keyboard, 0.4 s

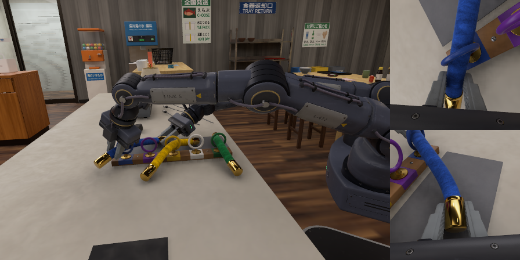R -129 323 815, -75 49 -44, -53 -4 85, 27. L -245 288 645, -39 86 33, 75 50 -43, 23. Camera 341, -1 33 94, 100 2 0

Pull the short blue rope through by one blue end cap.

R> w1 x27 L> w1 z31
